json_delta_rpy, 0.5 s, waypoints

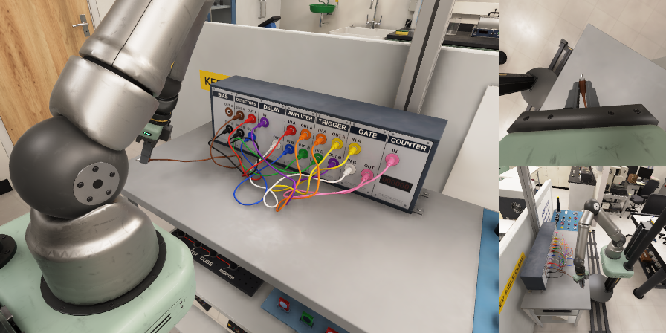R 325 304 895, -21 31 -93, 82 58 1, 12. Base. Camera -78 -336 1306, 69 50 -53, 59 -81 1

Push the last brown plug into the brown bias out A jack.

{"arm": {"position": {"x": 60.3, "y": -26.2, "z": 45.8}, "rotation": {"roll": 0.0, "pitch": 0.5, "yaw": -47.8}, "grip": 0.00}, "base": {"forward": 0.0, "left": 0.1, "turn_left": 0.0}}
